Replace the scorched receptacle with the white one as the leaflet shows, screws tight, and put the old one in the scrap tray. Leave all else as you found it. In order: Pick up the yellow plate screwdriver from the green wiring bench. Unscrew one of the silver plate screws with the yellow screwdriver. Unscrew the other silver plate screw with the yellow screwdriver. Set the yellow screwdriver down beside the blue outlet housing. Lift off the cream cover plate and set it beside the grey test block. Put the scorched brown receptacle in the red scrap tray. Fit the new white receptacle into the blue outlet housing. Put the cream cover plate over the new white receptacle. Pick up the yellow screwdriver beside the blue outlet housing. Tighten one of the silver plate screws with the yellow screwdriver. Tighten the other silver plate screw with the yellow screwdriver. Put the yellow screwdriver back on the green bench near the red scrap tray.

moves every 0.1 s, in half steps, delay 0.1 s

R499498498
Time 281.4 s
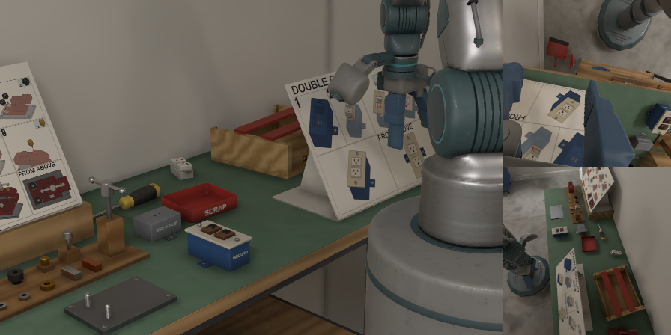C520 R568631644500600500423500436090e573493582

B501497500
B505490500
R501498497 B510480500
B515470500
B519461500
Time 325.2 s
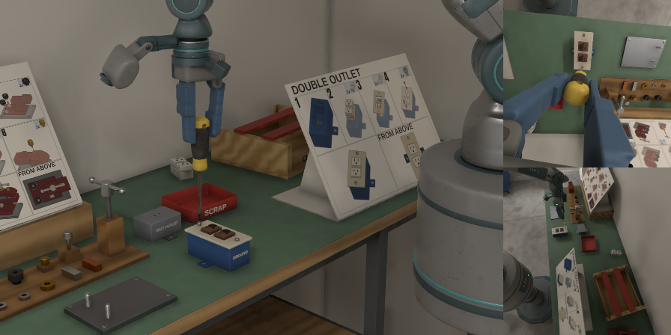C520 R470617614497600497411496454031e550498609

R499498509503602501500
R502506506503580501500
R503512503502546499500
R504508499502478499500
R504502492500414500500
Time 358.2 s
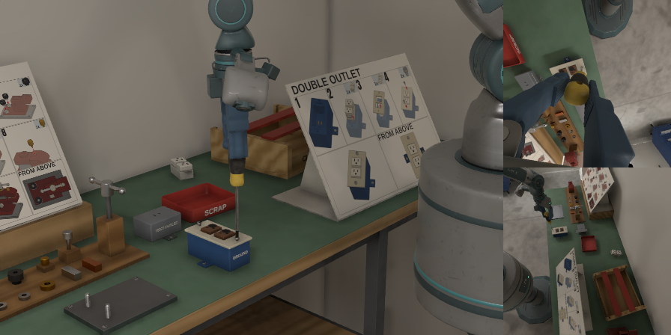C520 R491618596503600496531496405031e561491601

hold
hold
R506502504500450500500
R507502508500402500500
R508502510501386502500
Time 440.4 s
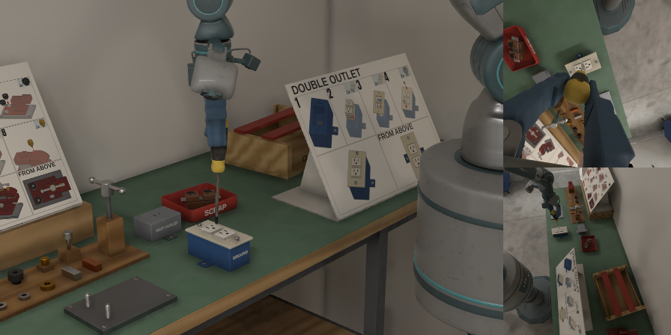C520 R483616605502600497523497403031e557493605

R532496484500390500500
R529498487500390500500
R524500491502390499500
R519500493502390499500
R512498498501390497500
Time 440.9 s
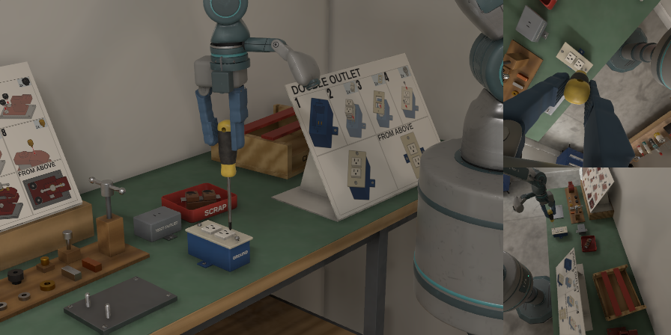C520 R490616601503600500596497473031e561490602

R507498502501390497500
R501502502500390500500
R497502503501390502500
R495502504501390502500
R496500501500398500500
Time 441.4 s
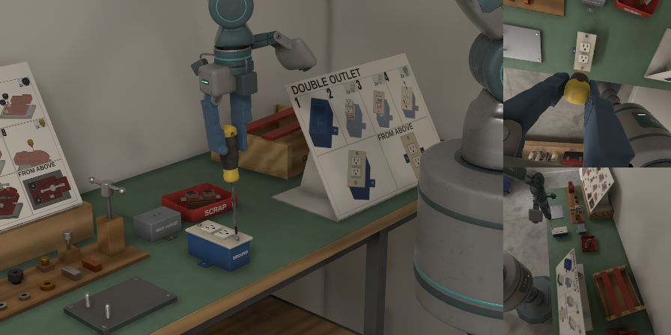C520 R491617601502600504571496570031e562490601

R497500499501438502500
R500498500501478502500
hold
hold
R502504499500480500500
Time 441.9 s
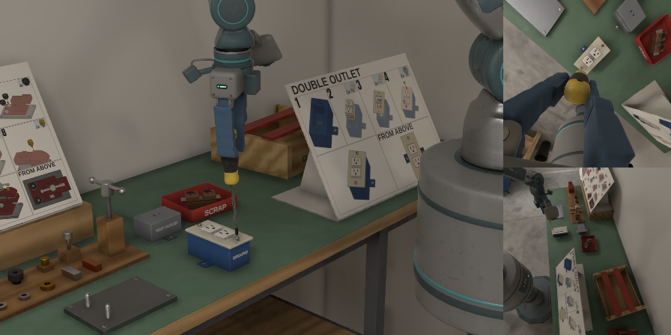C520 R489618601500600504529496596031e562490601

R501512497500472500500
R504510499498518501500
R511504500500576500500
R512504498500602500500
R511504496500606500500
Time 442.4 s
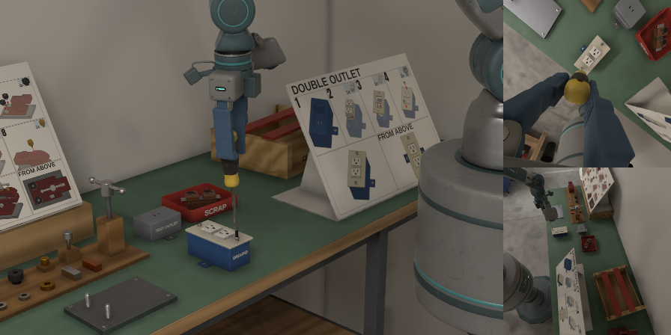C520 R490619601500600504543496590031e561491601

R511504496500606500500
R511504494500606500500
R508504493500606500500
R507504491500606500500
R505504492500606500500
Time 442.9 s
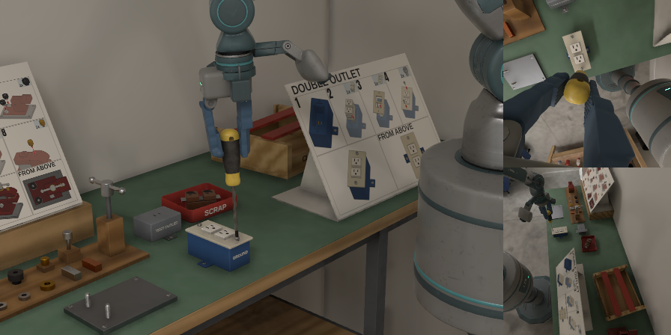C520 R492619600504600502599496513031e561491601

R504502492501606502500
R501502491501606502500
R499502492501606502500
R497502492501606502500
R498502494501608502500
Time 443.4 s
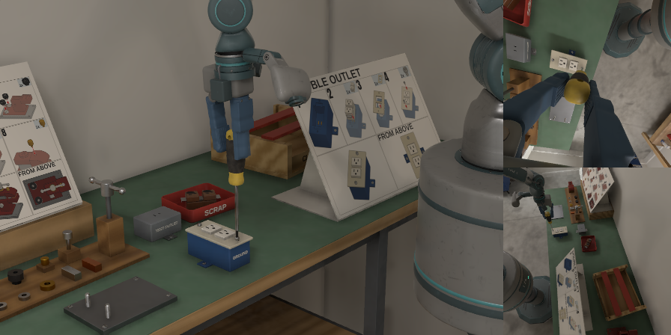C520 R492619597504600498564496423031e560491601

R497502497501606502500
R497502497501598502500
R497502499501562502500
R502502499501522502500
hold
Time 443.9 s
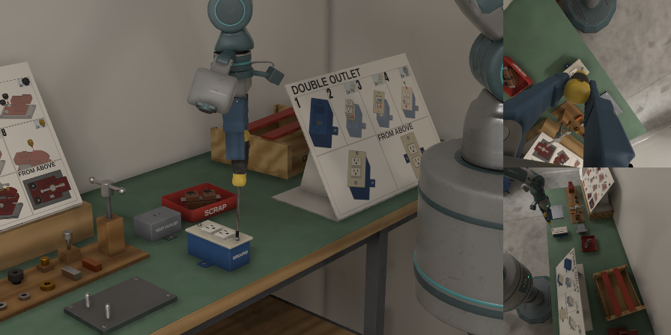C520 R490619596501600496483496401031e561491601

hold
R498502501500550500500
R494502500500600500500
R494502502501618502500
R495502504501618502500
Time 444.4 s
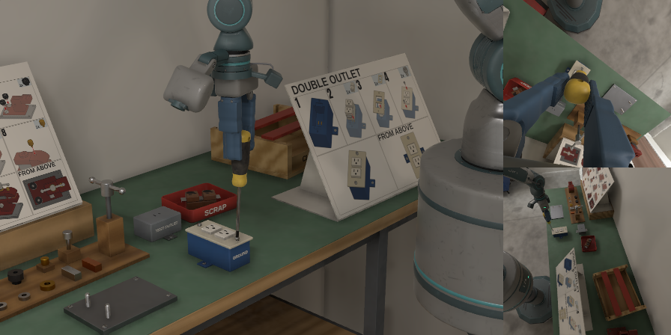C520 R489619596500600496448496415031e560491602

R496502506501618502500
R496502508500618500500
R499502509500620500500
R502502510500620500500
R503502509500618500500
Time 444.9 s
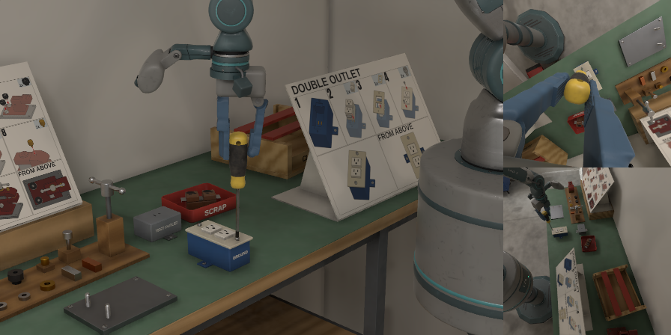C520 R487619598496600499401496510031e561491602

R505502509500618500500
R509502507500618500500
R509500507500608500500
R505492502500550500500
R502484499500484500500
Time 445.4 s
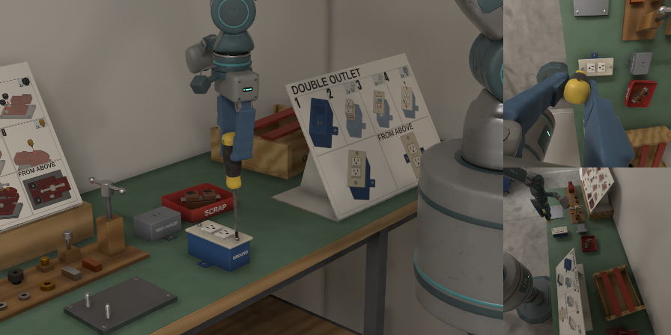C520 R488619600497600503463496593031e561491601

R501484496500434500500
R499492492500406500500
R498496490500396500500
R500498489498394501500
R505496490498394501500
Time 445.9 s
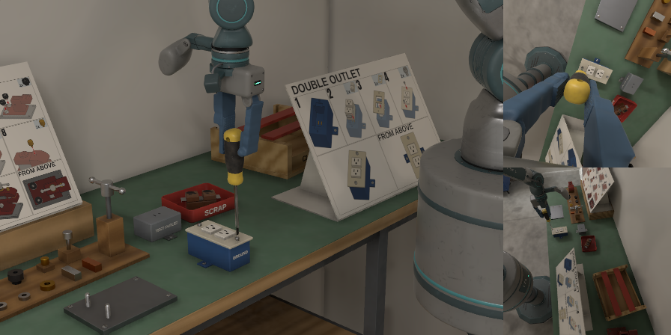C520 R487617599496600501417496556031e562490601

R505496492498394501500
R507496491498394501500
R508498493498392501500
R511498494498392501500
R513498495498394501500
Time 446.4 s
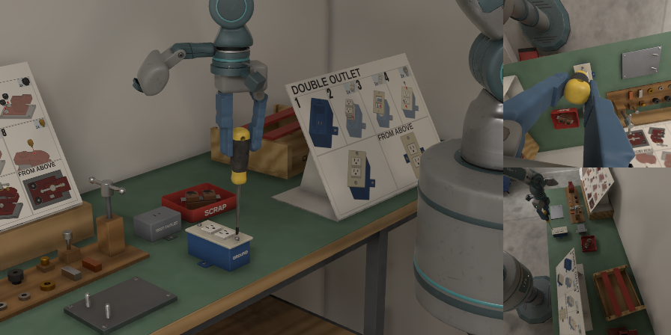C520 R488617596497600497409496458031e562490601

R513496495500394500500
R512496498500394500500
R511496500500394500500
R512498504500394500500
R512498504499394498500
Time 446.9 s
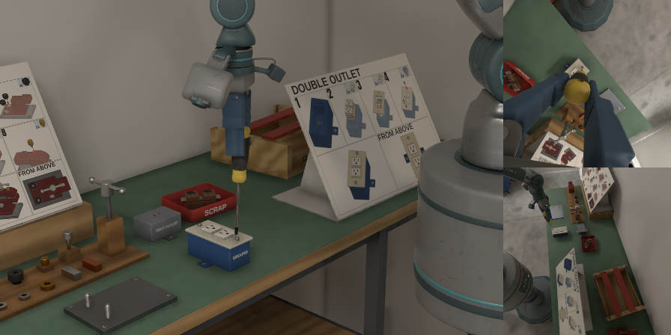C520 R490617596500600496489496401031e562490601

R511496507501394497500
R509496507502394499500
R507498508500392500500
R505498509500392500500
R503496509502394499500
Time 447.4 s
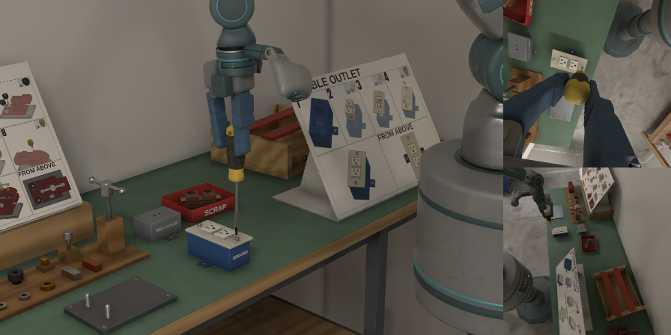C520 R492617598504600498579496439031e562490602

R502496510502394499500
R501498508502398499500
R500508506500420500500
R501514504501454502500
R504508499501522502500
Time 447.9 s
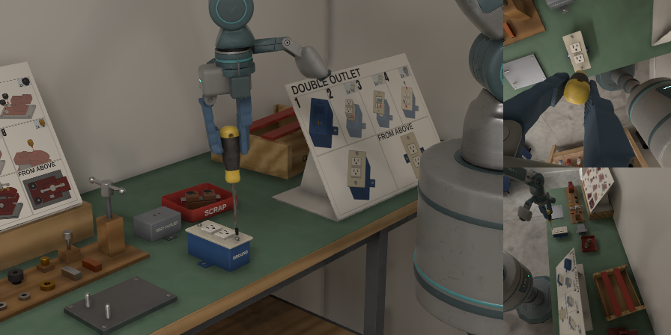C520 R492618600504600502596496528031e561491601

R505502492500584500500
R505502490500612500500
R505502490500618500500
R503502490501618502500
R501502491501618502500
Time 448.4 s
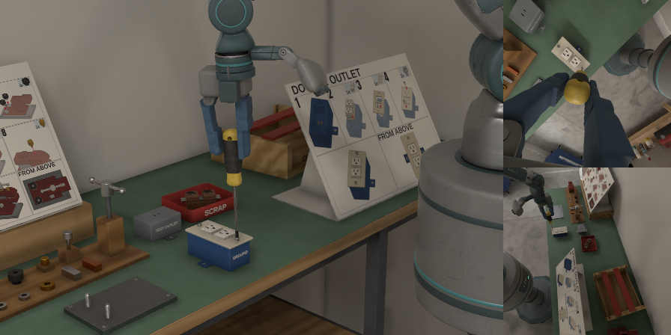C520 R492619598505600500592496461031e560491601

R499502492501618502500
R497502492501616502500
R494500496501616502500
R492500496501618502500
R493500498501618502500
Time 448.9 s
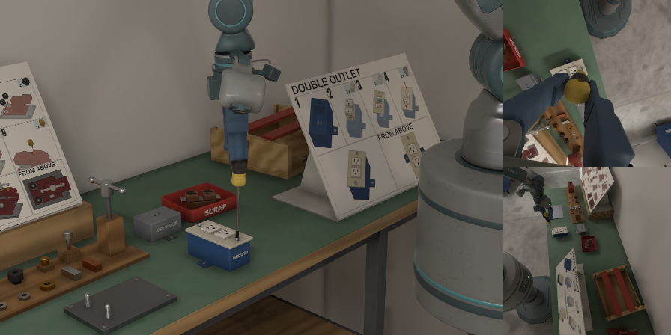C520 R491619596502600496507496400031e561491601

R494500500501618502500
R495500504501618502500
R495500504501618502500
R496500506503618501500
R496500508502616499500
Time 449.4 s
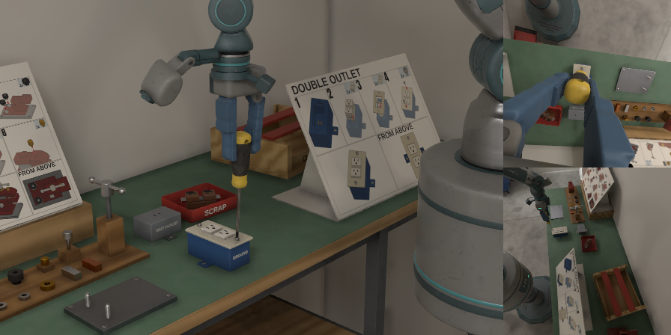C520 R488619596497600496414496449031e561491601

R500500511500616500500
R502500512501618502500
R506500511503618501500
R505500509502618499500
R507500508502618499500
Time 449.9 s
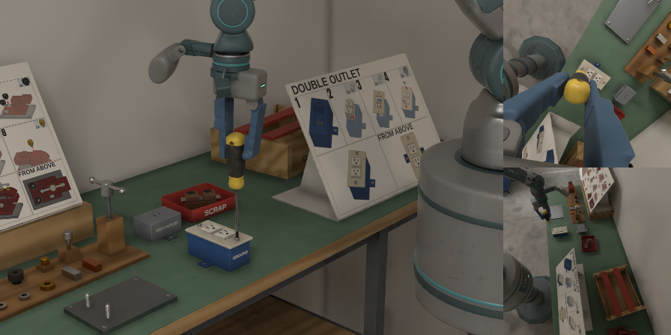C520 R487619599496600501416496553031e561491601

R509500507500608500500
R508500505500568500500
R505500502500526500500
hold
hold
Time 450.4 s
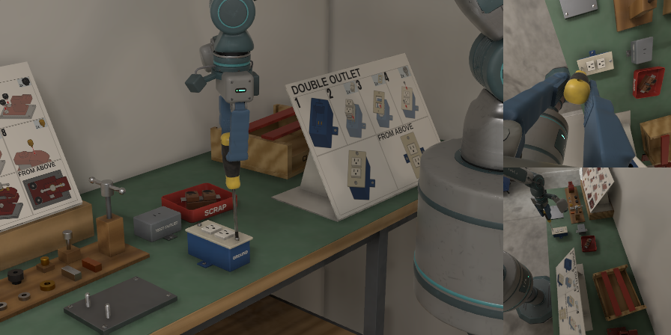C520 R488619601497600503474496596031e561491601

R501492497500482500500
R501486496500458500500
R500486494500430500500
R499492492500406500500
R499496492499394503500
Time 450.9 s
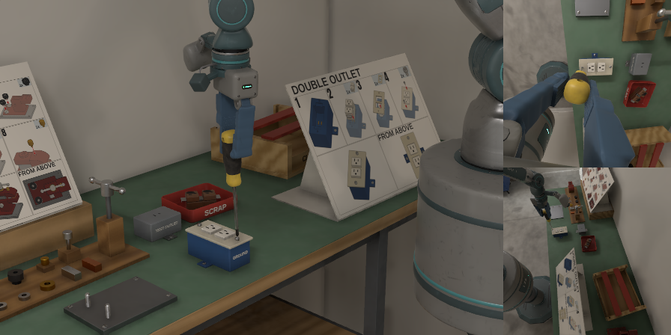C520 R488618600497600503446496584031e562490601

R501496491499394503500
R503496490498394501500
R505496490498394501500
R507498491498394501500
R510496492498394501500
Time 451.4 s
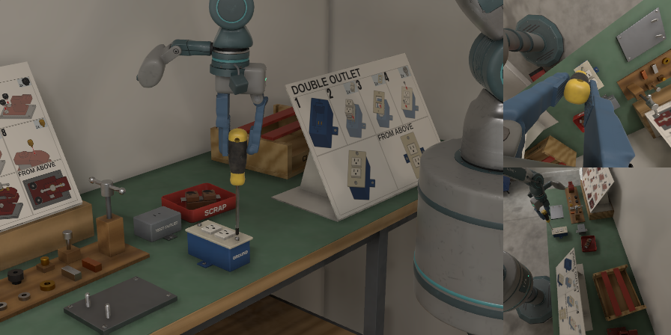C520 R487618597496600499400496498031e562490601

R510496492500394500500
R511498494500392500500
R512498498499392498500
R513496500499394498500
R513496502498394501500
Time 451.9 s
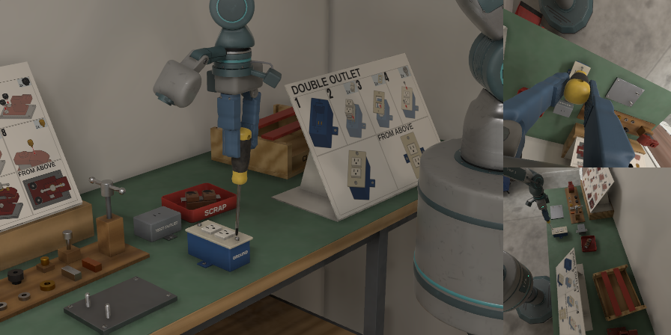C520 R489618596499600496450496413031e562490601

R513498502499394498500
R512498504499394498500
R508498505500394500500
R509496507500394500500
R510496509502394499500
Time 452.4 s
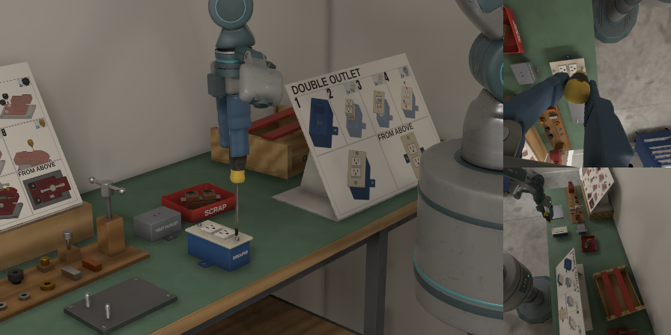C520 R492618597503600497548496412031e562490602

R506496511502394499500
R503496509500392500500
R501498508500392500500
R499500509502398499500
R500506506503420501500
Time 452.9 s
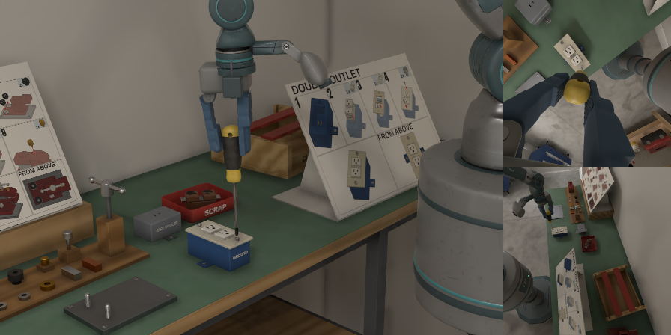C520 R492618599504600501600496495031e562490602

R501512504501454502500
R506508498500522500500
R506502494500586500500
R507502489502614499500
R505502490500620500500
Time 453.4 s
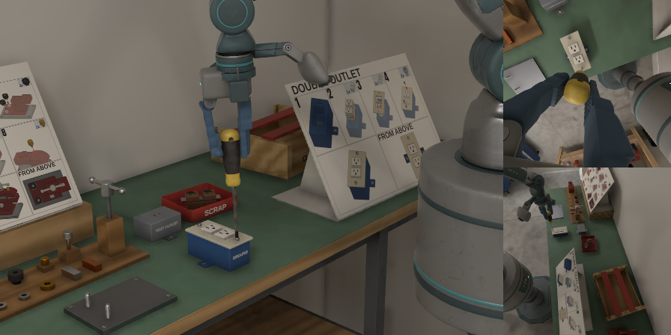C520 R492619599504600502600496504031e561491601

R503502490501620502500
R501502491501620502500
R497502491501620502500
R495502493500620500500
R494502496501618502500
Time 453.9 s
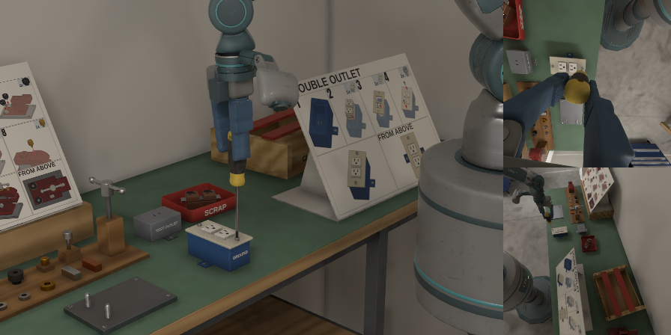C520 R492619596503600498546496412031e560491601

R497502497501610502500
R499502498501570502500
R502502499501526502500
hold
hold
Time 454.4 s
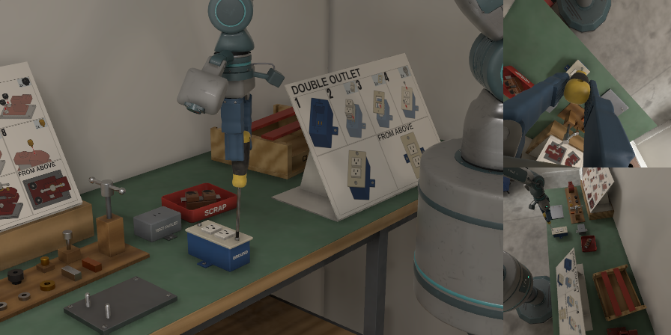C520 R490619596501600496474496404031e561491601

R498502501500550500500
R494502502500598500500
R495502504501614502500
R495502504503616501500
R496502506503616501500
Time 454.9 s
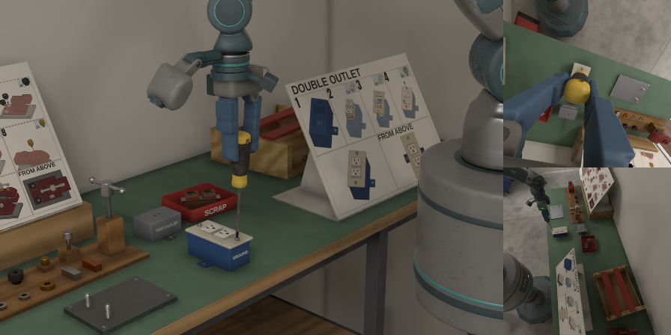C520 R488619596499600496426496433031e561491601

R499502509500616500500
R502502510501616502500
R502502510503616501500
R503502509502616499500
R506502511500616500500
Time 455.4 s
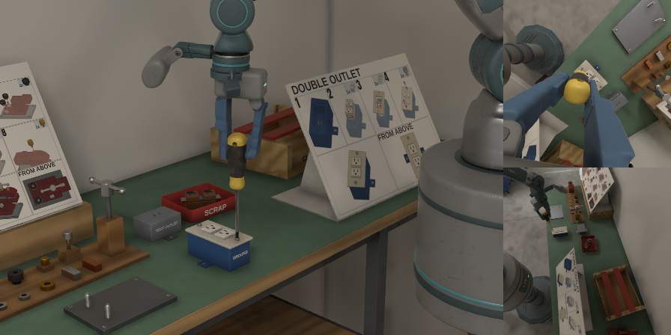C520 R487619598496600500406496535031e561491601

R510502509500614500500
R509500507500604500500
R505492502502548499500
R501484497502484499500
R501484496500434500500
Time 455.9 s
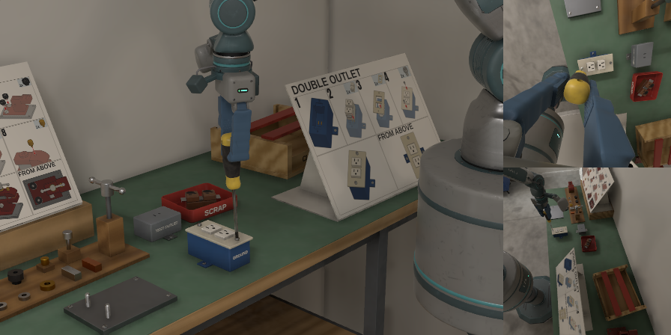C520 R488619600497600503466496594031e561491601

R500492494498406501500
R501496491498396501500
R500498489498394501500
R502496489498394501500
R505496490498394501500
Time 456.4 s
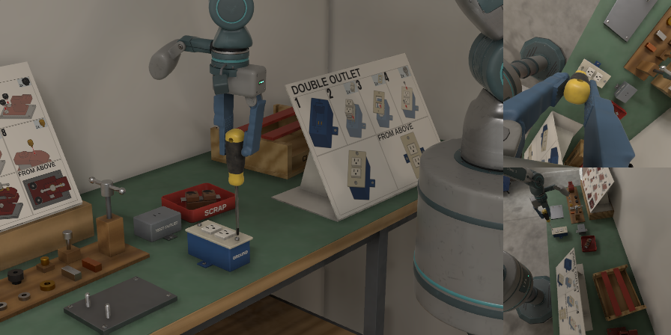C520 R487618598496600500407496538031e562490601

R507496491498394501500
R510498492498394501500
R511498494498394501500
R513498495500392500500
R514496497500392500500
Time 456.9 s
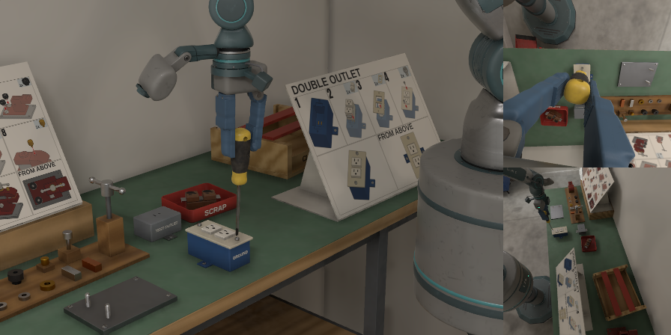C520 R488618596498600497419496441031e562490601

R512496498499394498500
R511496502499394498500
R511498502499394498500
R512498504500394500500
R511498507500394500500
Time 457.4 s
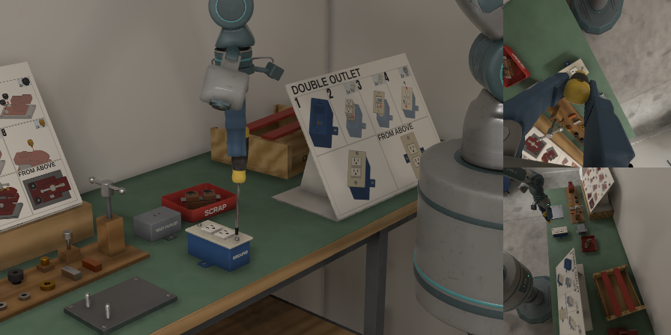C520 R491618596502600496509496400031e562490601

R509496507499394498500
R507496508499394498500
R505498509500394500500
R503498509500392500500
R502496510502392499500
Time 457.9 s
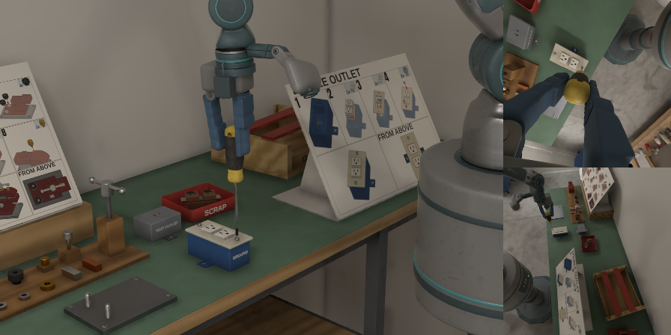C520 R492618598504600499589496455031e562490602

R499498509503398501500
R500506506501420502500
R501512504500454500500
R504508499500522500500
R508502493501584502500
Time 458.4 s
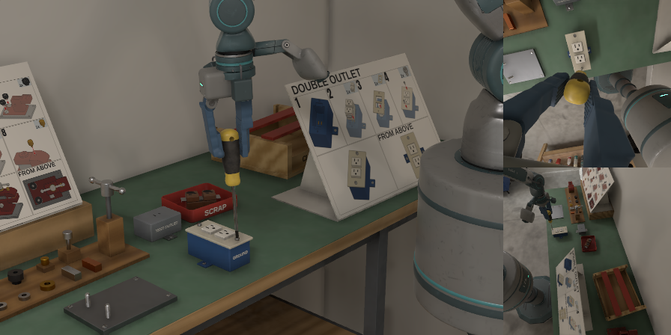C520 R492619600503600503594496533031e561491601

R507502489501612502500
R505502490500618500500
R500502489500618500500
R501502491500616500500
R499502492501616502500
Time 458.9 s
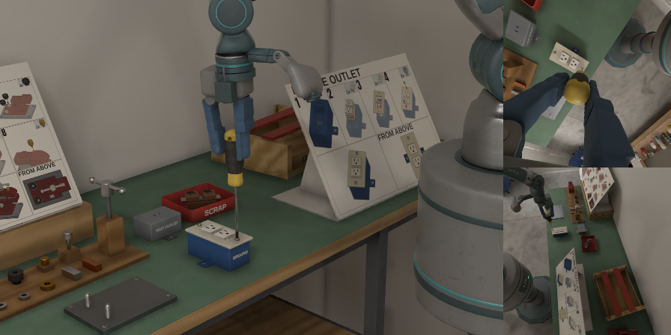C520 R492620598504600499581496442031e560491601

R497500492501618502500
R496500495501618502500
R494500496501618502500
R493500498501616502500
R494500500501616502500
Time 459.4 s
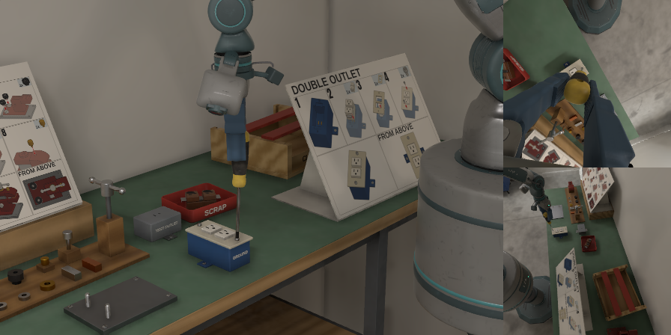C520 R490620596501600496485496401031e560491601

R492500503501618502500
R493500505501618502500
R496500508500616500500
R499500509501616502500
R499500509503616501500
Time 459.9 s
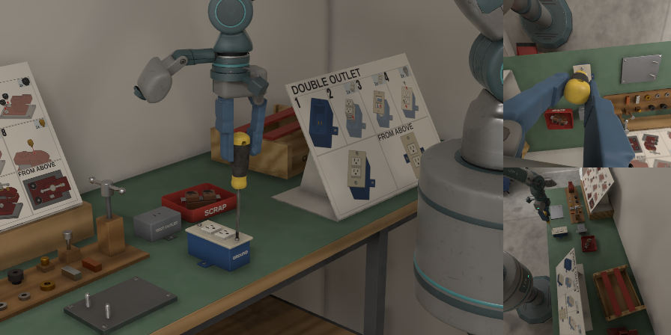C520 R488620597497600497405496469031e560491601

R501500508502616499500
R503500509502618499500
R506500511500618500500
R508500510500616500500
R509500507500608500500
